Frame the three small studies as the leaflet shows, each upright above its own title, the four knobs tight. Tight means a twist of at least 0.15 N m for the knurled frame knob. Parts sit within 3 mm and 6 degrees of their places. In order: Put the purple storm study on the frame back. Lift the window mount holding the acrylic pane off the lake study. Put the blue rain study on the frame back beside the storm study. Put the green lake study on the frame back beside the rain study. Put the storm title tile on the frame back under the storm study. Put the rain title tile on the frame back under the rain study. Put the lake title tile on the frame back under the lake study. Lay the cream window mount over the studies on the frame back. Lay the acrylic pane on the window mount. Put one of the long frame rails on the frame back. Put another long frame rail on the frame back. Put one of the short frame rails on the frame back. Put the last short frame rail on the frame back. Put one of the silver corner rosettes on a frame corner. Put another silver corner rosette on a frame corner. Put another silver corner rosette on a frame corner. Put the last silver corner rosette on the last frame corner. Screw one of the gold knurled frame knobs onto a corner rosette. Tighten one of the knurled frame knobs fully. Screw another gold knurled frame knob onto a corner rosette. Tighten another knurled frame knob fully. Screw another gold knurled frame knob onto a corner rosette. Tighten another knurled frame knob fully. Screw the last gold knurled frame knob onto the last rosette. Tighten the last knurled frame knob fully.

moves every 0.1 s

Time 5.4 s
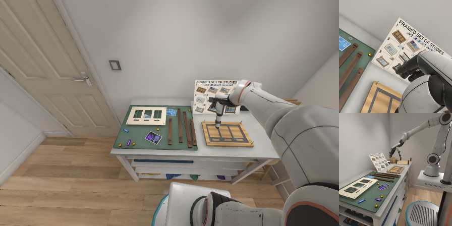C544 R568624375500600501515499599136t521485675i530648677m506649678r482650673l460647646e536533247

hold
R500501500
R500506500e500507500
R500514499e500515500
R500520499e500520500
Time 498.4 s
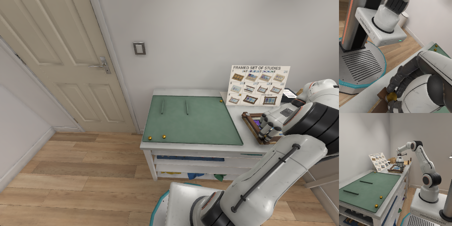C544 R634634343500600499406500466014t514547677i534582678m508583678r486559581l468559573e585554296

Rt501499500i500502500m500503500l501500500
Rt502495500i500507500m500507500r500499503l501500502
Rt505495500r500499506l500500504
Rt505496500m501504500r500499504l501498507
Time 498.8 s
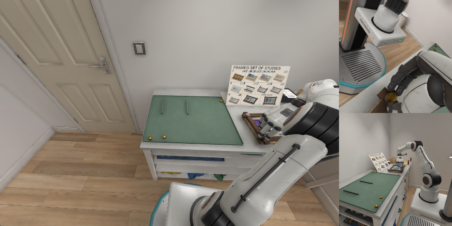C544 R634634343500600499406500466022t516544677i534587678m508588678r486558582l469559575e585554296

Rt504500500r500499508l501499505
Rt502507500i500497501m501496500r500499508l502497507
Rm500495500l501498505
Rt501506500i500495500m500495500
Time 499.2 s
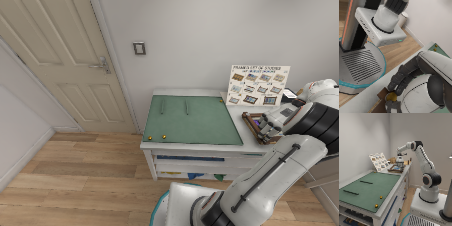C544 R634634343500600499406500466020t521546677i534587679m509587678r486557593l470555584e585554296

Rt501500500i500493500m500494500
Ri500494500m500495500
Ri500494500m500494500
Rt500504499i500498499m500499499
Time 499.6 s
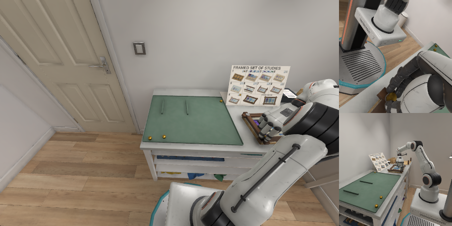C544 R634634343500600499406500466015t521545677i534581679m509582679r486557594l470555585e585554296

Rt500509498i499497498m500498498r500501498l500501498
Rt501514496i499495498m499496497r500500496l501500496
Rt501515496i499494498m499494497r500500496l501501496
R499499499500495500500t501511497i499495498m500495498r500500496l501501496
R499499499500479501500t501509498r500500496l501501496
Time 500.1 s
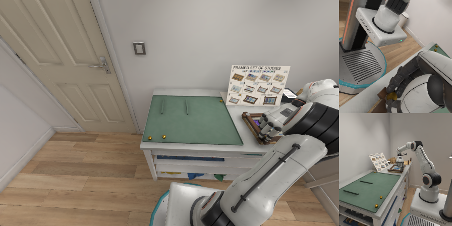C544 R635635343500600499406500466012t521548677i534581678m508582678r486557590l470556581e585554296

R499499500500465501500i499496499r500501496
R499499500500459500500t500510497r500501496l500501497
R499498499499463500500t498511497i498493498r500501496l500501497
R500499499499479500500t496512496i498491497r500501496l500501497
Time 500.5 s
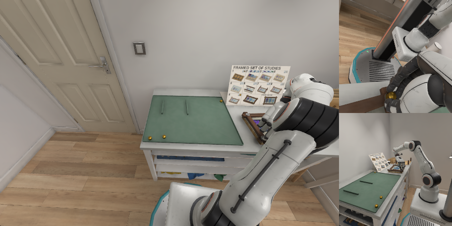C544 R634635343499600500439500420012t525548677i534582679m509580677r486558584l470558576e580554300

R500499499499494499500r500501497l500501497
Rr499502498
Rt495512496r499502498l500501498
hold
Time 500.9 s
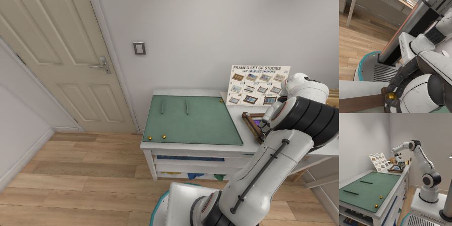C544 R634635343500600500444500417011t524548676i534582678m509580677r486559580l469559573e579553301

Rt496510497i499494498m500497499r500501499
Rt500504499i500498499m500499499l500500501
Rt501500500i500501500m500501500r500499501
Rt501499500r500499501
Rt501498500i499502500m500502500
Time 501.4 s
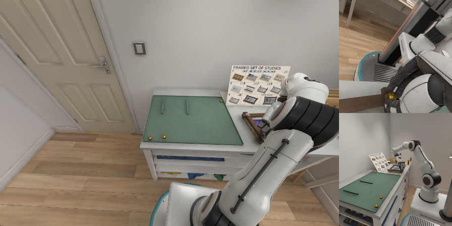C544 R634635343500600499444500417014t524547677i534583679m509582678r486559581l468559573e579553301

Rt500498500i500502500m500502500
Rt500495500i500506500m500506500r500500501l501499501
R499499499t499496500i500506500m500508500r500499503l500499502
Rt498499500r500498509l501497505
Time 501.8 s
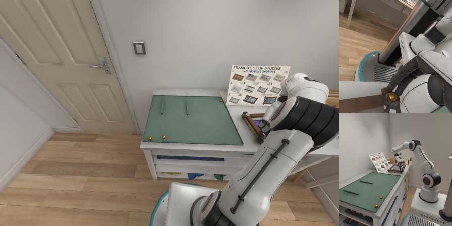C544 R635635343500600499444500417025t524542677i534588678m509588678r486559582l469558574e579553301

Rm500502500l501499504
Rr500499504l502497505
Rt499500500r500500503l501498504
R500499500t499503500i500496500m500499501r500500504l501499506
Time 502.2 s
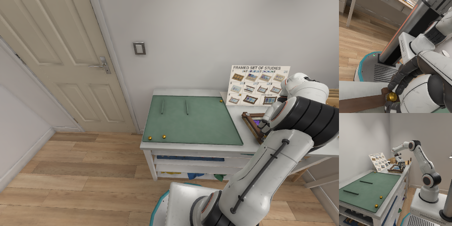C544 R634635343500600499444500417026t522543677i534590678m509590678r486557590l470555581e579553301

Rt499505500i500493500m500496501
Rt500505500m500495500
Rt500505500i500493500m500494500r500500501
Rt500501500i500493500m500494500
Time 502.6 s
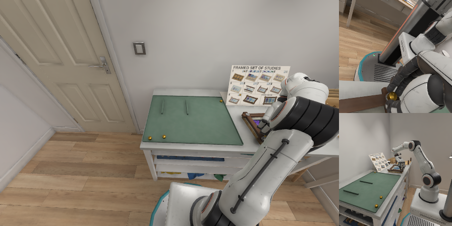C544 R635635343500600499444500417015t521547677i534583679m509585678r486557594l470555585e579553301

Ri500498499m500494499
Rt500507498i499495498m500497498
Rt502523492i497488495m499491495r500501497l500501497
Rt504536486i496481493m499485492r500500496l501500496
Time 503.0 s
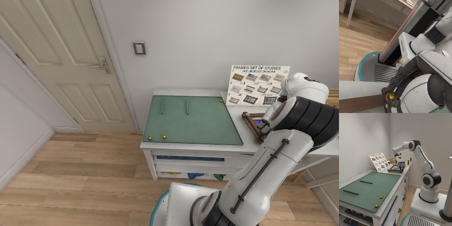C544 R635635343500600499444500417011t521549677i534581678m509582678r486557593l470555584e579553301

Rt503530489i496484494m499487494r500500496l501501496
R499498499500502500500t504532488i496483494m500486493r500500496l501501496
R499498499500517500500t503528490i496485495m500488494r500500496l501501496
R499498499500534500500t504528490i497485494r500500496
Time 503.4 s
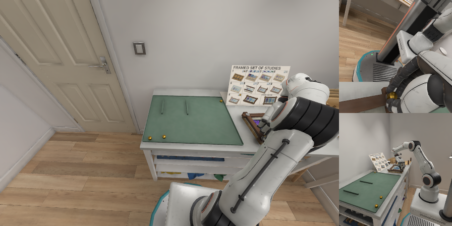C544 R635635343500600499436499424010t520550676i534580679m509583678r486557587l470557579e581554301

R499498498501542500500t505532488i496483493m499485493r500501496l500501497
R498498499501542499500t508535485i496483492m498482491r499501496l500500497
R498498500501528500500t512539484i495483493m498479490r499501496l500501497
Rr499501497l500501497
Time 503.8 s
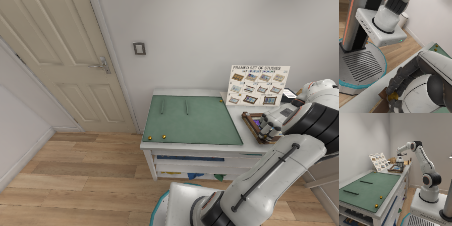C544 R635635343500600498406500466008t514551675i534576677m508584678r486558583l470557575e586555296

Rt516538484
Ri496483493m499478489r500502498l500501498
hold
Rt517538483m500478489r500502499
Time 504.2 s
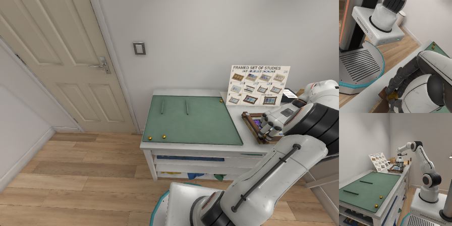C544 R635635343500600499405499469006t515552675i535577678m506583678r486560580l469559572e586555296

Rt508520494i497491497m501490496r499500500
Rt499500500i499500500m501501501r500499501l500500501
Rt498499500i499500500m500502500
Rt499499500i499501500m500503500
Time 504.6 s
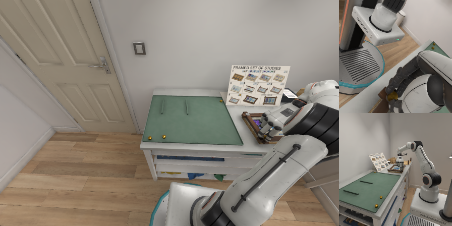C544 R635635343500600499405499469009t514550676i535578678m507584679r486559580l469559572e586555296

Rt500499499i499502499m500503499
Rt501498499i499503499
Rt504493500i500511500m500507500r500499503l501498503
Rt507492501i500512500m501505500r500496505l500499505
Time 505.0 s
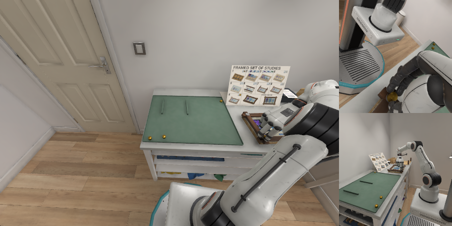C544 R635634343500600499405499469018t515546675i534584678m507589678r486559581l469558574e586555296

Rt506496501i499509500m501502500r500499508l501499504
Ri499501500m501498500r500500506l502497505
R499499499r500500504l502497505
R499498499r500500503
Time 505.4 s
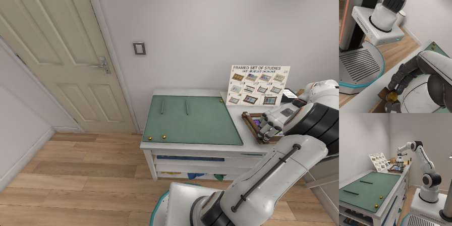C544 R635634343500600499405500469027t521542676i534591678m509590678r486557590l470555580e586555296

R499497499500491500500r500500503l500500503
R499498499500473500500
R499499500500459500500r500500502l500501502
R499499501499454500500
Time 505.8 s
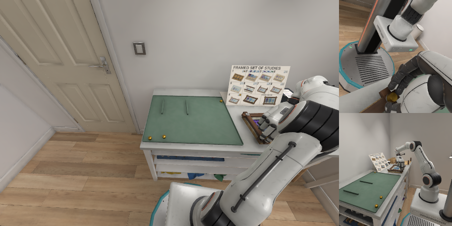C544 R635634343500600500416500446026t521542676i534590678m509590678r486557593l470555583e583555299

R499499500499452500500
R499499500499451500500
R499498499499452500500
R499498499499452500500
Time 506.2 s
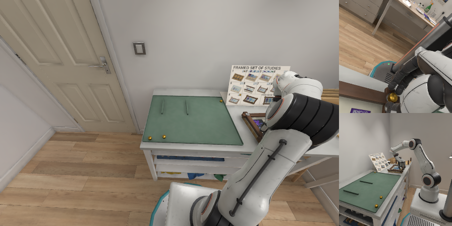C544 R635634343499600501481500402026t521542676i534590678m509590678r486557594l470555584e573549299

R498498500499459499500
R498498500499478499500
hold
hold
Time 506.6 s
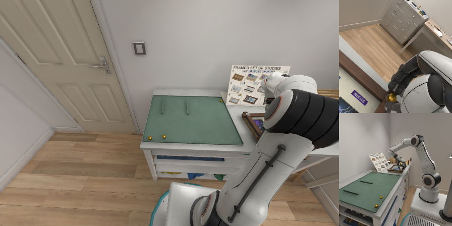C544 R635634343500600499519500402026t521542676i534590678m509590678r486557594l470555584e566544295

hold
R500496500
R499492500
R495486499500498500500
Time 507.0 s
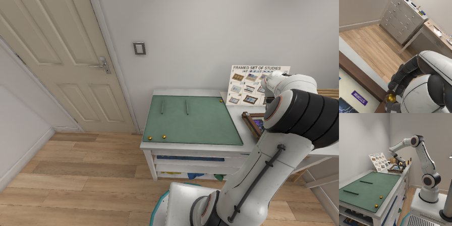C544 R635632343500600499518499402026t521542676i534590678m509590678r486557594l470555584e566544295

R488482499500496500500t501497500i500503500m500504500
R475483500500494500500t501496500i500505500m500505500
R461487502500490500500
R447492503500486500500
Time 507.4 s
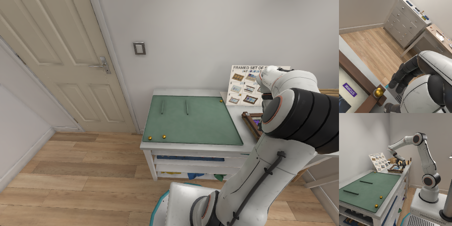C544 R624626344500600500528500404034t521539676i534595678m509595678r486557594l470555584e558539289

R439497503500484500500
R436499503500483500500
R435499503500483501500
R436499503500483501500
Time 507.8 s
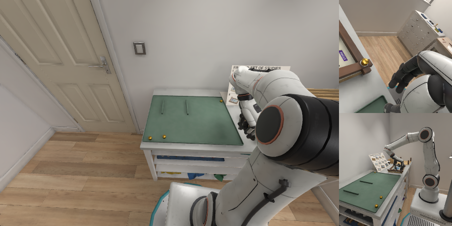C544 R598625346501600500552499414035t521538676i534595678m509595678r486557594l470555584e546534277

R435499503500483501500
R434499503500483502500
R435499503499483502500
R436499503499483502500
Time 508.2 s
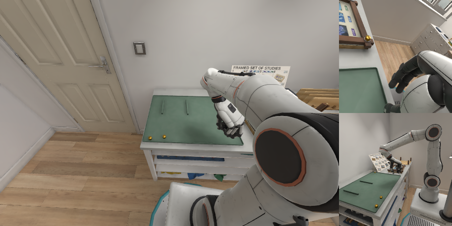C544 R570625347502600500572498431035t521538676i534595678m509595678r486557594l470555584e540533269

R436500503500483502500
R435500503500483503500
R435500503500483503500
R435500504500483502500
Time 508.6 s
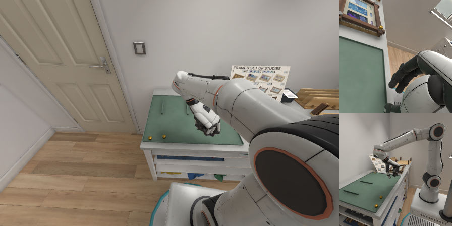C544 R542625348502600500588498452035t521538676i534595678m509595678r486557594l470555584e538532267

R436500504500483502500
R435499504500483503500
R436500503500483503500
R437501503500483502500
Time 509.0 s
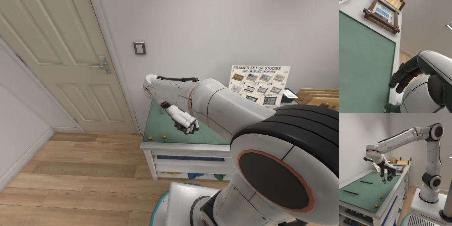C544 R514625350502600500597498476035t521538676i534595678m509595678r486557594l470555584e533533271

R442503503500485502500
R454507503500488503500
R468511502500491503500
R483511502500495502500
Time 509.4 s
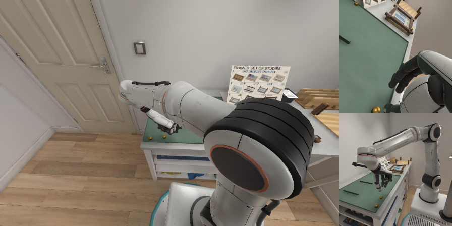C544 R495628351502600500600498493035t521538676i534595678m509595678r486557594l470555584e525535275

R493509501500498502500
R499504501
hold
hold
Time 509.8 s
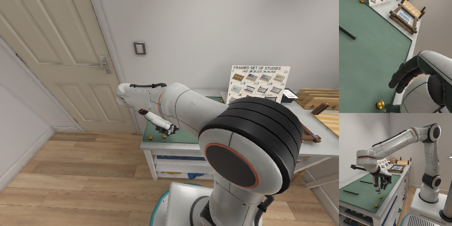C544 R492631351500600500600500496035t521538676i534595678m509595678r486557594l470555584e524535276

hold
hold
R502499501
hold
hold
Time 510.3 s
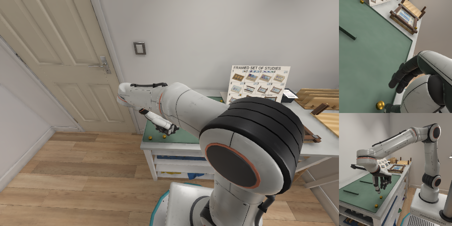C544 R492631352500600500600500496035t521538676i534595678m509595678r486557594l470555584e524535276

hold
R500506500
R498513500
R496521500
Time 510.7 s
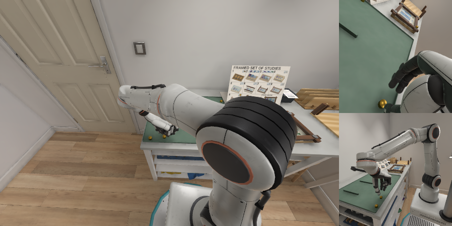C544 R491635352500600500600500496035t521538676i534595678m509595678r486557594l470555584e523536277

R495525500
R497523500
R499518500
R501512500
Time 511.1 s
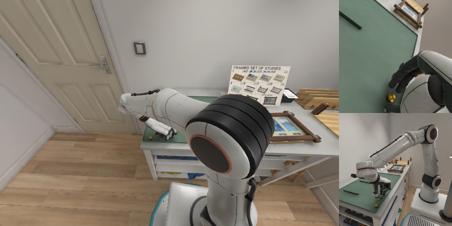C544 R490644352500600500600500496035t521538676i534595678m509595678r486557594l470555584e520537281

R501507499
R501502499
hold
Rt500499501
hold
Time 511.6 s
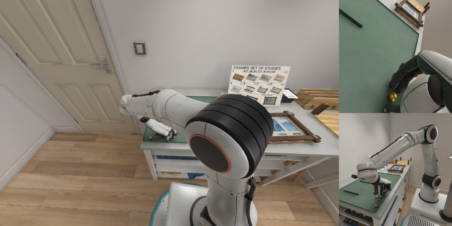C544 R490645352500600500600500496035t522539676i534595678m509595678r486557594l470555584e520537281

hold
Rt499498500
R501500499t500502500i500498500m500497500
Rt500505500i500495500m500495500
Rm500495500
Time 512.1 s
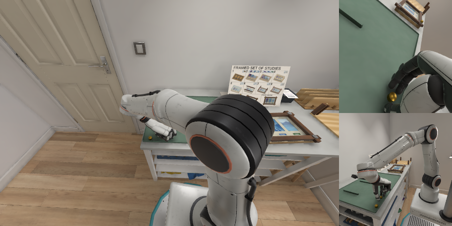C544 R490645352500600500600500496029t522541677i534592678m509591678r486557594l470555584e520537281

R501500500t500505500i500495500m500495500
Rt500505500i500495500m500495500
Rt500505500i500495500m500495500
R501500499t500506500i500495500m500495500
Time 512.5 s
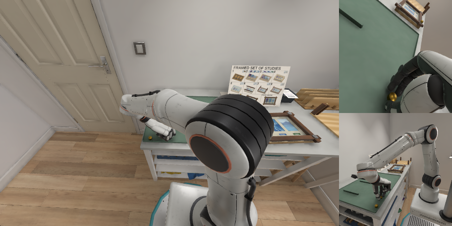C544 R490645352500600500600500496018t522546677i534586678m509585678r486557594l470555584e520537281

Rt500506500i500495500m500495500
Rt500506500i500495500m500499500
Rt500501499i500495500
Rt500505499i500499500m500497499
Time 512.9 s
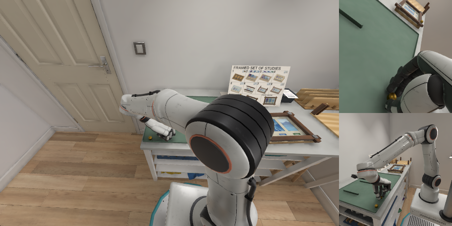C544 R490645352500600500600500496014t522547677i534581679m509584679r486557594l470555584e520537281

Rt500509497i499498499m500494498r500501499l500500499
Rt501514496i499496498m500493497r500500496l500500496
Rt501516496i499494498m500492497l501501496
Rr500500496l501501496
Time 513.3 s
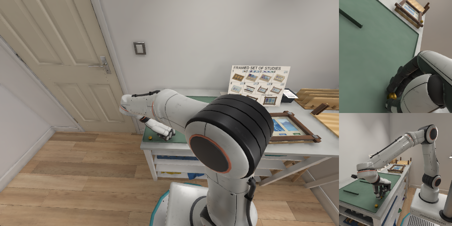C544 R490645352500600500600500496012t522549677i534581678m509583678r486557590l470556581e520537281

R501498500t500515496r500500496l501501496
R501495500r500500496
R501486500r499501496l500501497
R501476499r499501496l500501497
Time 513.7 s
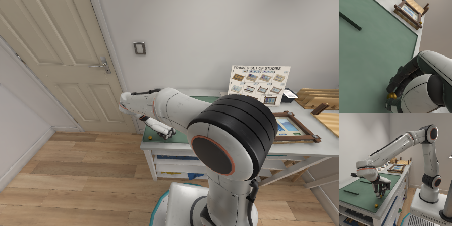C544 R490643352500600500600500496012t522549677i534581678m509583679r486557585l470557577e520537280

R501467499
R500462500r500501497l500501497
R500468500
R500478500r500502498l500501498
